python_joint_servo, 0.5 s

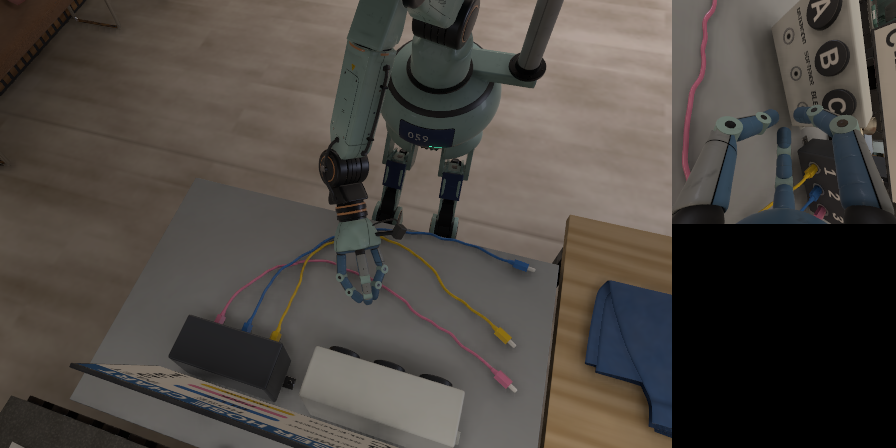R joints 13 32 114 -61 -38 90, 604 -12 966, 73 37 -58, 65 -64 41, 19, tips 0 -15 146, 19 11 146, -13 8 146. Torso joints 287. Base. Camera 966 104 1864, -48 -21 -85, -30 95 -7
arm.servo_j([0.233, 0.559, 1.992, -1.065, -0.671, 1.577])
arm.gripper.move(0.019)
arm.move_thumb(0.000, -0.015, 0.146)
arm.move_index(0.019, 0.011, 0.146)
arm.move_middle(-0.013, 0.008, 0.146)
torso.move(0.287)
base.move(0.000, 0.000, 0.000)

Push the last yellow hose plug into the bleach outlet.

arm.servo_j([0.074, 0.575, 2.056, -1.070, -0.731, 1.474])
arm.move_thumb(0.000, -0.016, 0.146)
arm.move_index(0.019, 0.010, 0.146)
